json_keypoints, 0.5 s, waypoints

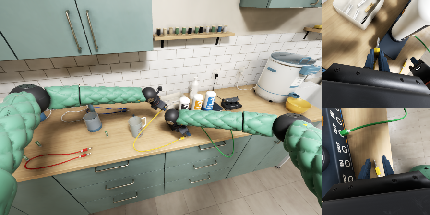R 783 -98 65, 23 -52 -83, -91 -42 1, 32. L 903 74 157, 46 -36 -81, -62 -79 0, 13. Base. Head 6 38. Camera 155 11 755, 78 8 -62, 10 -99 0
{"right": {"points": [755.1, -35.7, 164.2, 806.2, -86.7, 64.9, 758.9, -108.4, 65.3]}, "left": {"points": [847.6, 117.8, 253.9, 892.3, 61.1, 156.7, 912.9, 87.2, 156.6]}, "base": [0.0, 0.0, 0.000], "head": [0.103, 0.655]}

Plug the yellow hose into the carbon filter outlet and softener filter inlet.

{"right": {"points": [732.0, 3.6, 153.5, 788.5, -39.8, 53.5, 743.8, -66.5, 53.4]}, "left": {"points": [847.6, 116.7, 254.1, 896.3, 65.2, 156.8, 908.8, 81.0, 156.8]}, "head": [0.101, 0.655]}
